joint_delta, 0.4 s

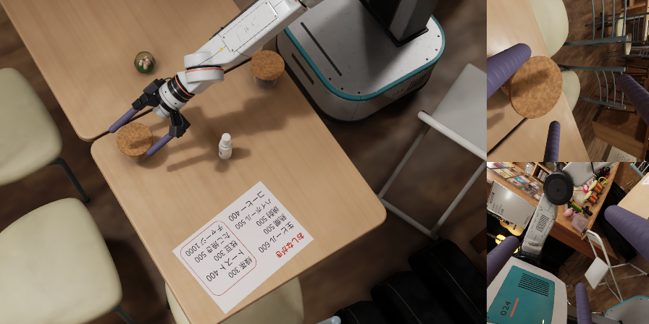R joints 144 74 36 125 27 -60 107, 447 -110 1129, -9 99 -7, 99 8 -14, 116. L joints 102 1 5 45 3 -6 -96, 981 213 830, 79 -6 -61, 61 -4 79, 116. Torso joints 657. Camera 1214 939 2398, -25 -31 -92, -85 53 5

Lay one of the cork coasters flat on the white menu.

R500501500501500500500500 L434499510399502460506500
